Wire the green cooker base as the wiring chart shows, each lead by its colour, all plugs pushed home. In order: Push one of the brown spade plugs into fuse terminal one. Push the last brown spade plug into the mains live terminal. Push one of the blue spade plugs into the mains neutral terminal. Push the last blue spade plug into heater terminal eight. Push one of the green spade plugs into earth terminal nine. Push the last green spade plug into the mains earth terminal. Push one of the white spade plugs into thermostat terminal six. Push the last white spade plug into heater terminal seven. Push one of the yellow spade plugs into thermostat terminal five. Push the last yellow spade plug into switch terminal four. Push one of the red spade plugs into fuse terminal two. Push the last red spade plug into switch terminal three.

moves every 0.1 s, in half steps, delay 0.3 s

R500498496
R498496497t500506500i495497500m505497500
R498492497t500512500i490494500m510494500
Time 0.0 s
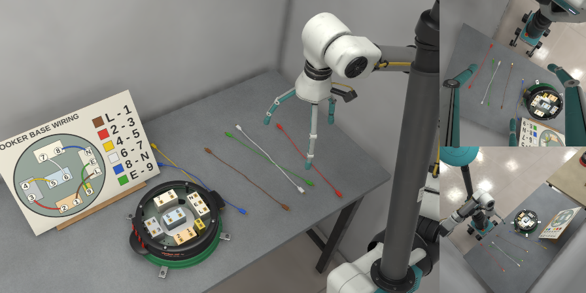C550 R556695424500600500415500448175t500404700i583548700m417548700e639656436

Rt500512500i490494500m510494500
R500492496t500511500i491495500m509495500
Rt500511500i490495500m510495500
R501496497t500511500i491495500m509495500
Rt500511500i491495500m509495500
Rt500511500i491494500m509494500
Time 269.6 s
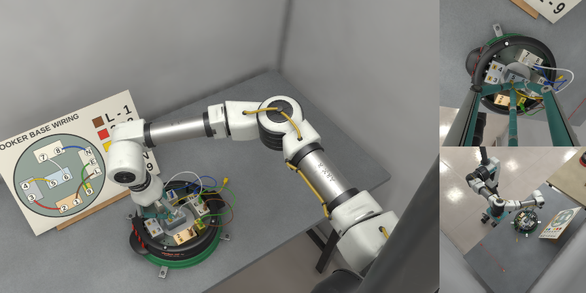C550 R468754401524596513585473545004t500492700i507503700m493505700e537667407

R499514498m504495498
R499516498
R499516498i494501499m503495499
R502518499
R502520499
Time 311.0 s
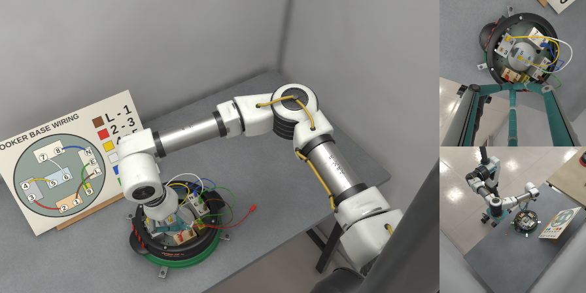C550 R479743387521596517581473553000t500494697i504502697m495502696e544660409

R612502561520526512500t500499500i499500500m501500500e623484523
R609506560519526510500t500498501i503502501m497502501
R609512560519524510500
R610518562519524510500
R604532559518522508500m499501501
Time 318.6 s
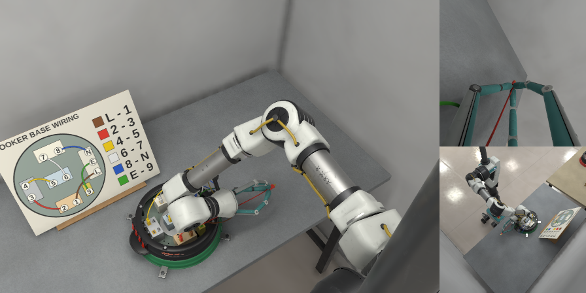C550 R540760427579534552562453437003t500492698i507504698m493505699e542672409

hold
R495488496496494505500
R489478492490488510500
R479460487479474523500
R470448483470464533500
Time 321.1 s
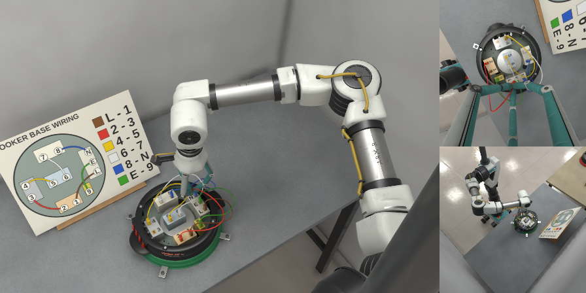C550 R484734407499600508526492596002t500493699i506503698m493505699e574648414

R417512450486422478500e376522462
R426514454489420481500
R442514462496420481500
R457514469500420484500
R469514474506420485500
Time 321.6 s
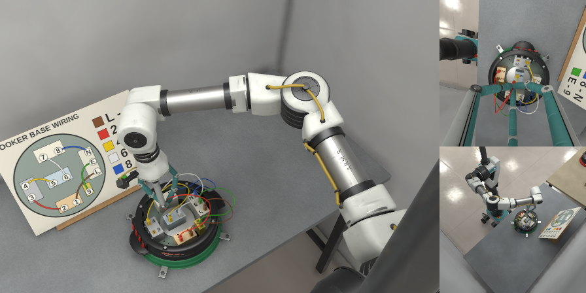C550 R467734397514599499472504596002t500493699i506503698m493505699e548652409

R475518475508424489500
R482526480509436491500
R487534484505450493500
R492546491504470495500
R496552493
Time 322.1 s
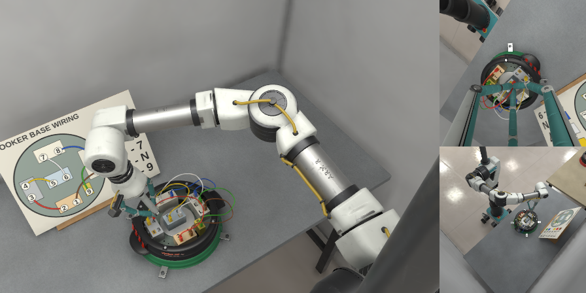C550 R460738392522597511426509566002t500493699i506503698m493505699e531654401

R498548497
R498536497500498500500
hold
R501508497
hold
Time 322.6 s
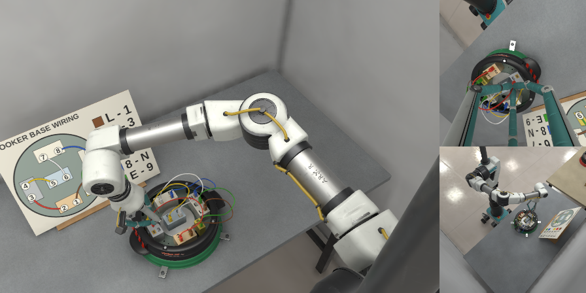C550 R458747391522596517415510552002t500493699i506503698m493505699e527657399

hold
hold
R502508499498504505500
R503514501498506508500
R504520500498504508500
R502518499498502505500
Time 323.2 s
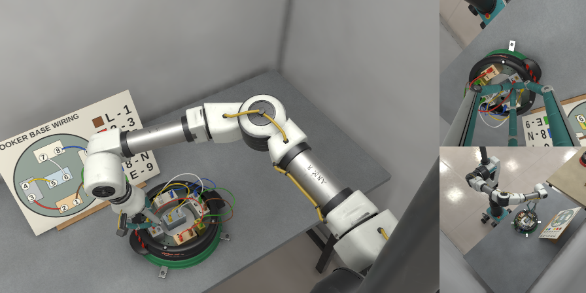C550 R458749391522596517415511552002t500493699i506503698m493505699e527659399

R501514497
hold
hold
hold
hold
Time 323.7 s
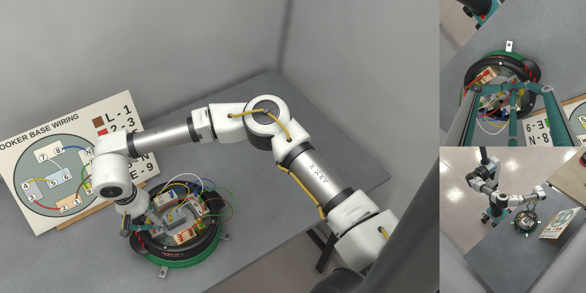C550 R459753392518597515416508554002t500493699i506503698m493505699e529661401

R500498496
hold
R499500494
R498502497
R498504497
R499504498
R499504498497496495500
R497504499496492489500
R497506499496492489500
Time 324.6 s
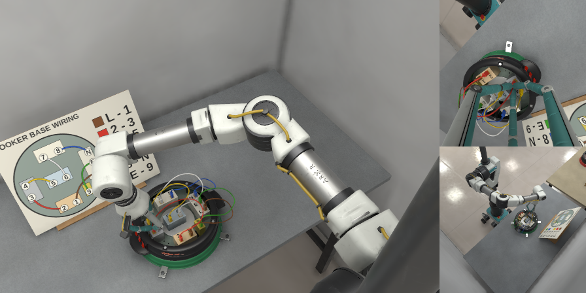C550 R458754391518597515416508554002t500493699i506503698m493505699e529661401

R496506497
R498506497
R501508497
hold
hold
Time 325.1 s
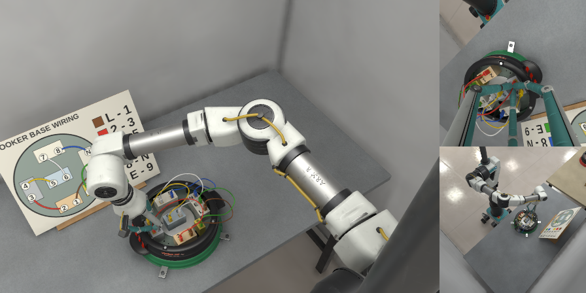C550 R458755392523596514415513550002t500493699i506503698m493504699e526663400

hold
R500506496
R500508496
R500510496
R500514496
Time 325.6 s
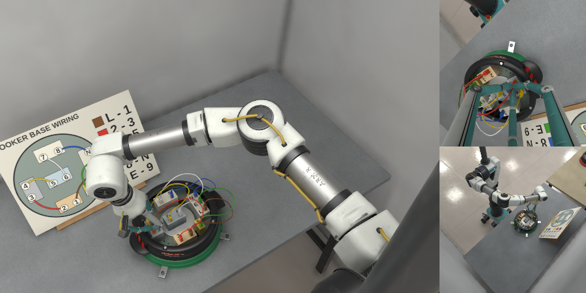C550 R458755392523596514415513550002t500493699i506503698m493504699e526663400

R500516496
R500518496
R500520496
hold
R501522497
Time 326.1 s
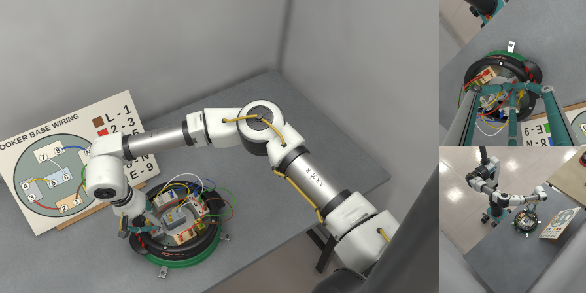C550 R458755392523596514415513550002t500493698i505503698m492504699e526663399

R501520497
hold
hold
hold
R501510497
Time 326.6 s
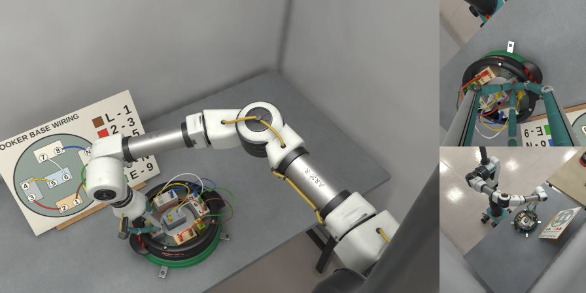C550 R458756392523596514415513550002t500493698i505503698m492504698e526664399

R501506497
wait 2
R501502497t500506498i493496498m510495497
R501498497t500509497i490494496m513494495
Rt500505498i495497498m508496497
Rt500497500i503502500m500501499
Rt500491501i509505502m494504501
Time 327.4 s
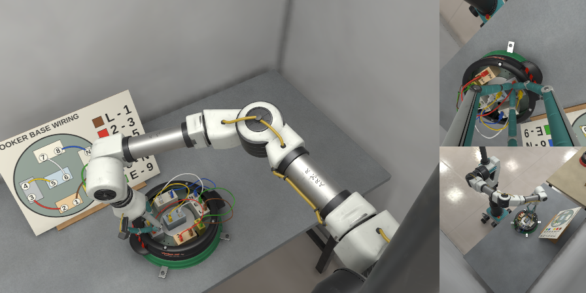C550 R458756392523596514415513550001t500493698i505503698m492504699e526664399

Rt500491501i510506502m493504501
hold
R500496496m498501500
R500490496
R501480497e502486499
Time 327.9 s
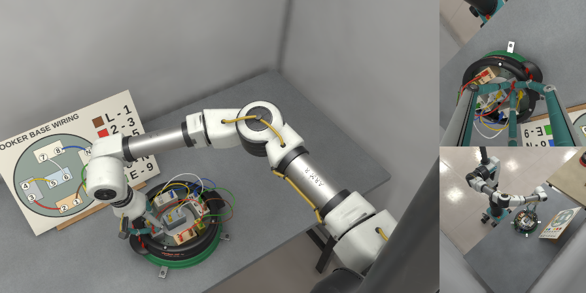C550 R458756392523596514415513550015t500485699i512507699m488507699e526664400

R501464497i499500500e502480499
R499448498e504470500
R502434499e509464500
R507426501t500497500i503501500m497502500
R526418506t500491500i508504500m492505500
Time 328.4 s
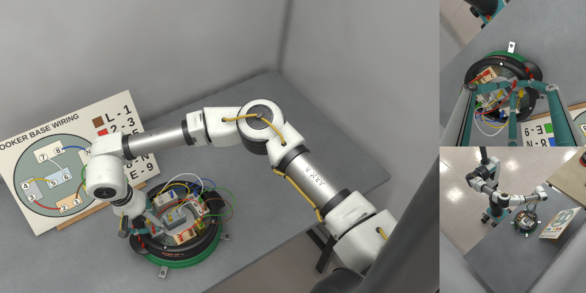C550 R458754392523596514415513550020t500484699i514508699m486508699e526662400

R546412513t500486500i513507500m488507500
R565410521t500484500i515509500m485508500
R576412526
R578418525
R574424525
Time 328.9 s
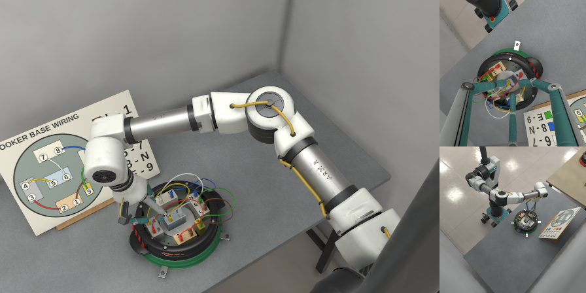C550 R462739393523596514414513550037t500474699i521512699m479512699e531653401

R558440518
R541456512
R521476504
R509488500
hold
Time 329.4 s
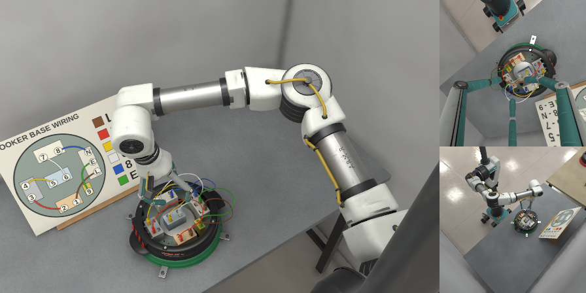C550 R477723398522596514414513550060t500464699i532518699m468518699e547644406

hold
hold
hold
hold
hold
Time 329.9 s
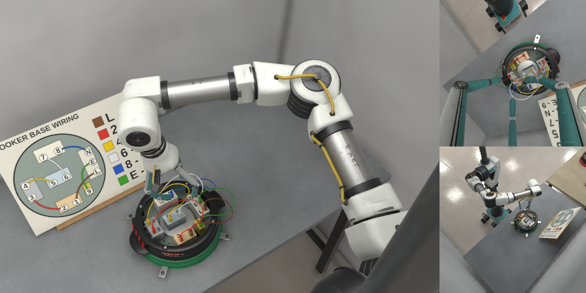C550 R480720399523596514415513550060t500464699i532518699m468518699e550642407

hold
hold
hold
hold
hold
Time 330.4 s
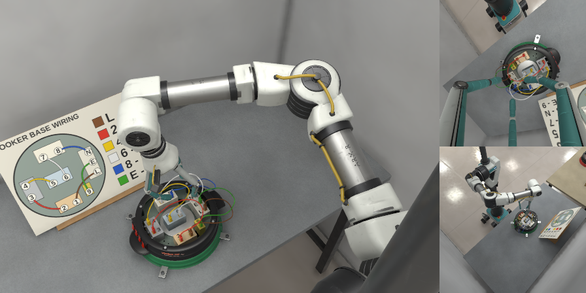C550 R480720399523596514415513550060t500464699i532518699m468518699e550642407

done
